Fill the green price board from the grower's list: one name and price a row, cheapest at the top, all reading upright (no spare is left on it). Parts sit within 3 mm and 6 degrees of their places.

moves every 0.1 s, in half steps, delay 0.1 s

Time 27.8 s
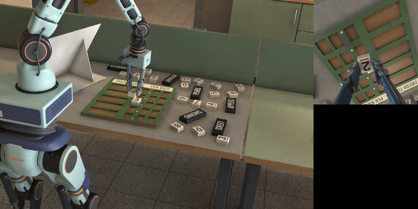C527 R487687651495599514409490539031e444549617

R527522418497482500500
R524524435497490500500
R515526461
R508524483
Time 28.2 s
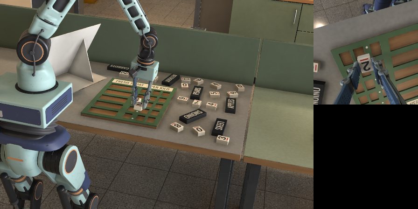C527 R494692633491599512404488526031e451552609

R502514494
hold
R500500500
hold
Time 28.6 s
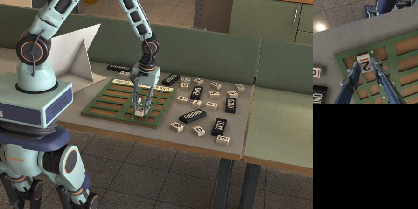C527 R494695630491599512404489526031e453553608

R500502500
R500512500
R500522503500500503500
R500522503
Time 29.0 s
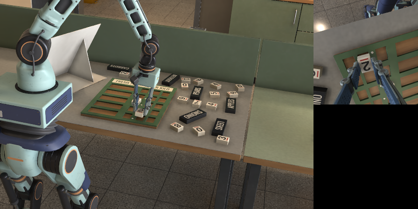C527 R494697630491599512404488526031e454554608

R500516500
R502506501500500497500
R503502502501500496500
R500504500505500486500
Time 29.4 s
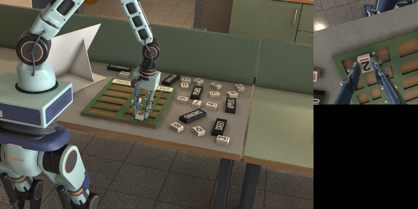C527 R495700631491599512404488525031e457556609

R497508498507500480500
R497506498506500485500
R498506499503500492500
hold
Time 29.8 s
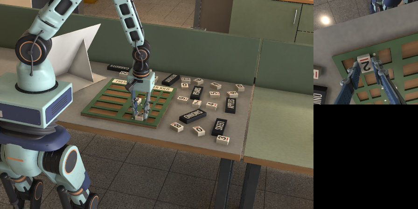C527 R494701631502599517403498525031e455554605

hold
hold
R500500500500500500510
R500500500500500500506
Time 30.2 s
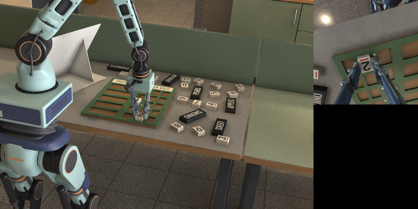C527 R494702631503599517403498525031e455555604

hold
hold
R500492500
R500478500
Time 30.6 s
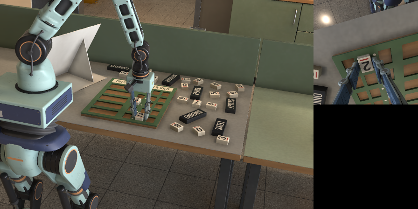C527 R494702631503599517403498525037e455555604

R510468497
R528468496
R555474494500500500521
R576480492497500500500
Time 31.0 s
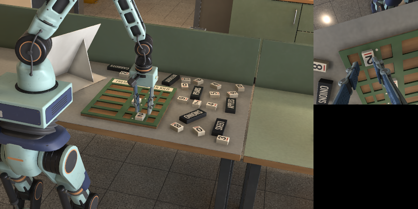C527 R498695630503599517403499525037e451552604

R593486490494502501500
R601488489493502502500
R604492488493502500500
R602494487493502500500
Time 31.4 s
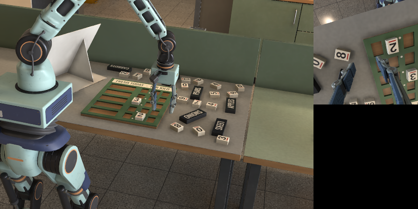C527 R519692628501599513403498526058e458557606

R601496489493502500500
R603498490493502500500
R604500491493502500500
R604502491493502500500
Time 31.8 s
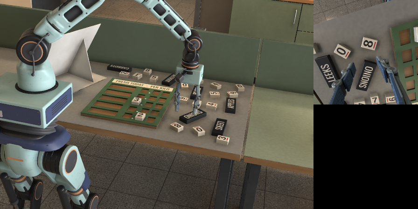C527 R541691625500600507404498527058e469568609

R604504491493502500500
R603508490493502500500
R593512490494502498500
R579518492495500496500
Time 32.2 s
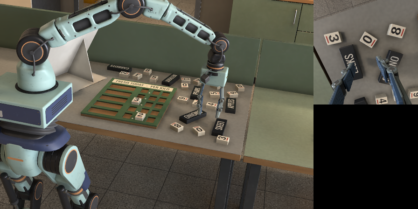C527 R564692623498600502404498529058e482587612

R555524494
R528528496
R511522498
R504510501
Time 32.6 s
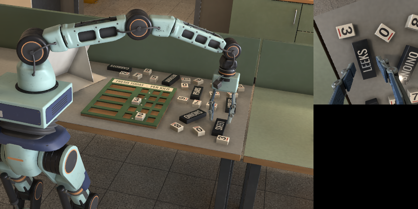C527 R573698622499600500404499529058e489606613

hold
hold
hold
R501512498
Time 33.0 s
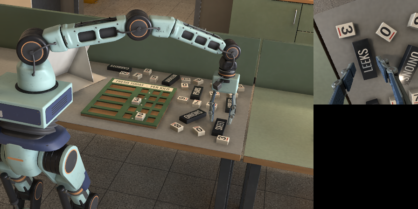C527 R574698622500600500404500529058e489607613

R501522498
R501528498
R501522498
R500518500
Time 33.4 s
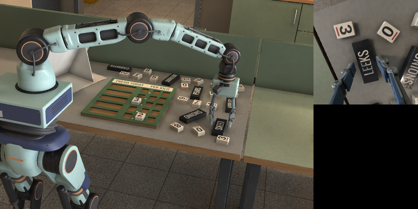C527 R574703622500600500404500529058e489609613

R500510500500500500460
R500504500500500500460
R500500500500500500460
R500500500500500500460
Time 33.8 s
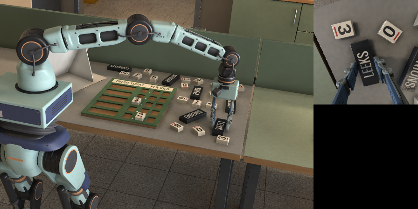C527 R574705622500600500404500529044e490611613

R500500500500500500490
R500500500500500500490
R500496500500500500490
R500482500
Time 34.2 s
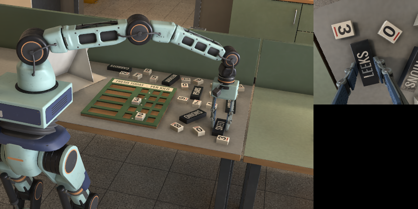C527 R574705622500600500404500529043e490611613

R496468502
R478460506500498500500
R458460513500494500500
R432464524500482503500
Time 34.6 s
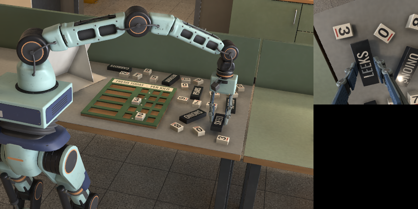C527 R571698623500600500404500528043e488604613

R411474531500468503500
R401482535500458503500
R398488536499454504500
R399494534501452506500
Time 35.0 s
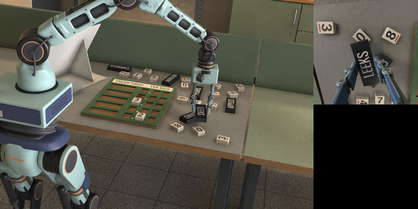C527 R551693629500600500400500502043e478581614

R398494536501452506500
R396494534501452506500
R399496534499452504500
R399498534499452504500
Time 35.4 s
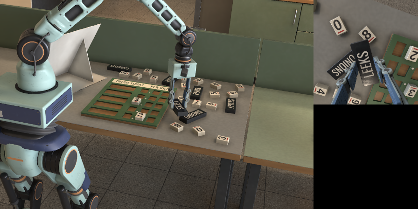C527 R529691637497600500406498465043e468567614

R399496534499454504500
R399496534499454504500
R397496533499454504500
R399498531499454504500
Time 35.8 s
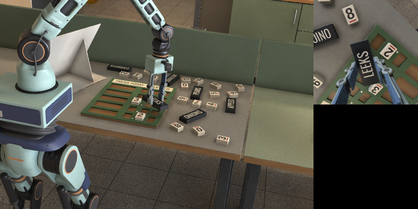C527 R506691644496600498425495434043e458558615

R397498530498454503500
R397498530498454503500
R398498528498456503500
R397500530499460504500
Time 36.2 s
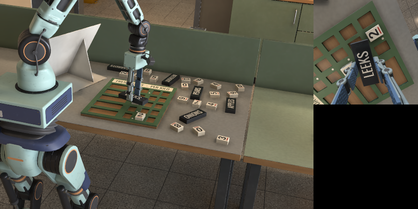C527 R486690650495600495449494414043e449552618

R401504528499464504500
R415510523499476502500
R431516518499488502500
R459522511
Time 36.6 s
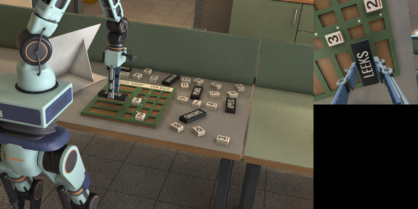C527 R463692656496600493474492404043e441548621

R482524504
R494516501502500501500
hold
R500500500
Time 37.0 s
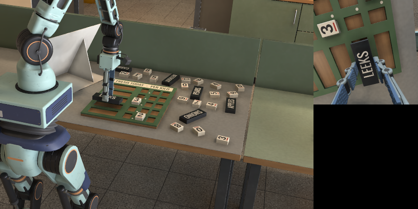C527 R459696657495600493475492404043e442550625

hold
R500502500
R501512498
R503522500499500502500
R503522500
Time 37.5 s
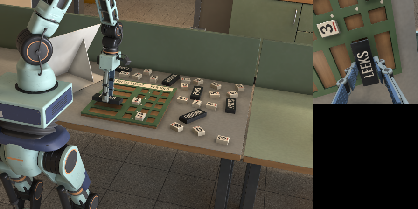C527 R459697657495600493475492404043e443550625

R503514500
R502506501503500500500
R503502502504500498500
R503504500506500495500
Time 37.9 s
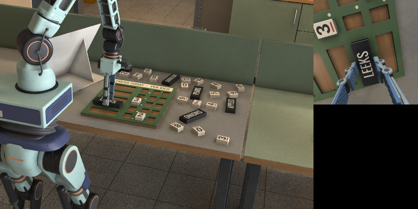C527 R460701657494600493475492404043e446553627

R501506498510500493500
R498506499509500494500
R498506499505500496500
hold
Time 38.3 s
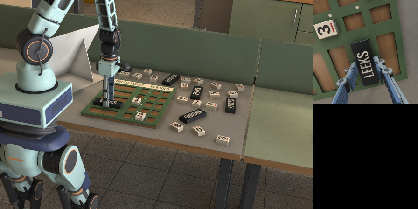C527 R460702657498600500475499403043e444551626

R499502502
hold
hold
R500502500500500500510
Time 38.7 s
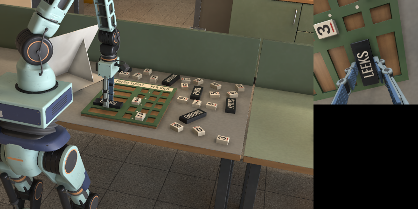C527 R460702657499600500475500403043e444551627

R500502500500500500506
hold
hold
R500492500
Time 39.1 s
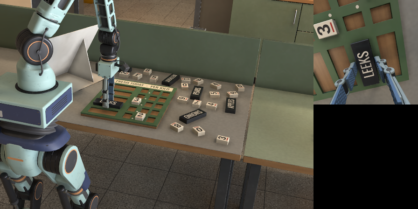C527 R460702657499600500475500403049e444552627

R500476500
R505466514500500500509
R512466534
R521472561500502500500
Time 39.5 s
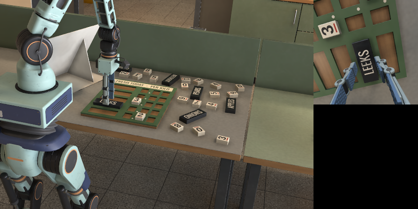C527 R460698658499600500475500403051e442549624

R529480585500506500500
R535488599500510500500
R538492606500512500500
R538496606500510500500
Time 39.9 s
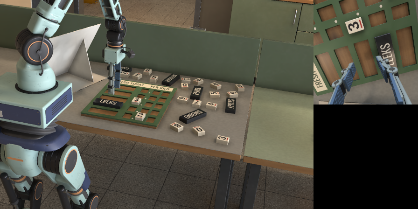C527 R466693675500600500471500404058e443552629

R534498604502510501500
R536500605503510500500
R536500605501510498500
R533500605501510498500
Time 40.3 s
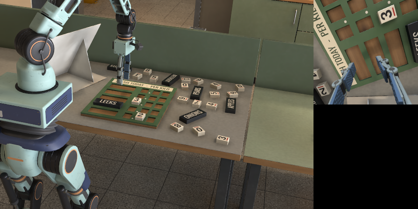C527 R474692698499600499463499407058e449561642

R533500608501510498500
R535500607501510498500
R535502607502510497500
R532506597504508498500
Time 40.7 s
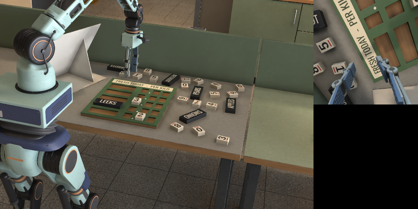C527 R482692722499600499456498410058e452575655

R527512583
R520522560501502498500
R510528533
R505524514
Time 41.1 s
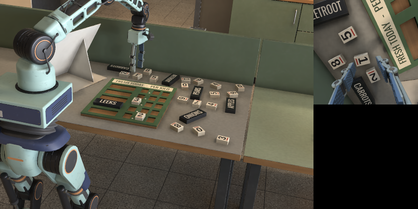C527 R487694739499600499452499412058e453592667

hold
hold
hold
hold
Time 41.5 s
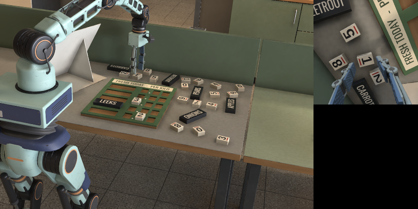C527 R488698742500600499452499412058e453595669

R501512498
R504522498
R504528498
R500524500
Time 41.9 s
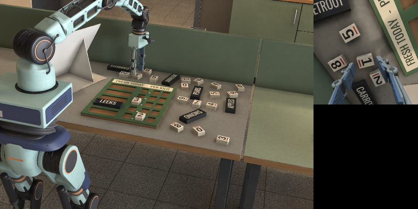C527 R488701741500600499452499412058e454596669

R500516500
R500510500501500498460
R500504500501500498460
R500500500500500500460
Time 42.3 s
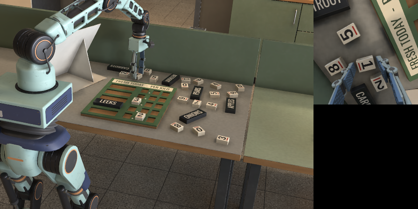C527 R489705741500600500452500412057e454598669

R500500500500500500460
R499500502500500500490
R499500502500500500490
R500498500500500500490
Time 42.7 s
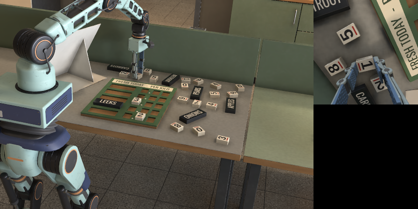C527 R488704741500600500452500412043e454598669

R501484498
R501466496502502501500
R503460482500514500500
R509462472500528500500
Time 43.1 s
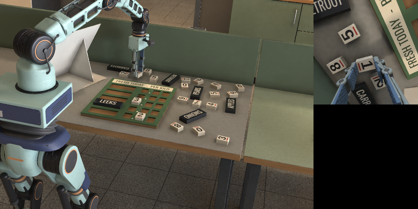C527 R488701741500600500452500413043e454595668

R509472469498546499500
R507482470498560499500
R506488472498566499500
R509490472497566498500
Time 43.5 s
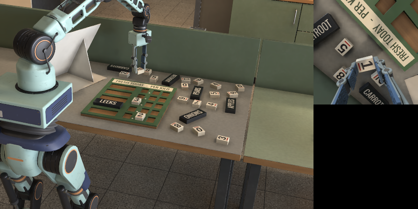C527 R490695734501600500426501433043e452587665

R510492470497566498500
R507492470497566498500
R507492470497566498500
R507494470497566498500
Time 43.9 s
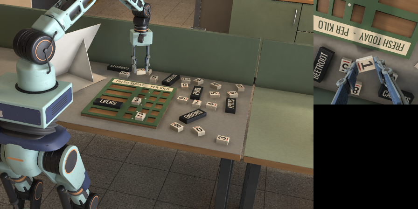C527 R492693729503600498404502472043e449582664

R507492470497566498500
R509492469496566499500
R509492469497568500500
R506494469497566500500
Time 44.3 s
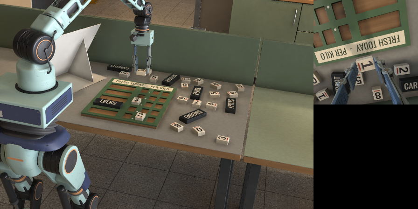C527 R494691721502600494404504529043e446579664

R505494466497566500500
R504498468497566500500
R505500466496566502500
R507500468496566502500
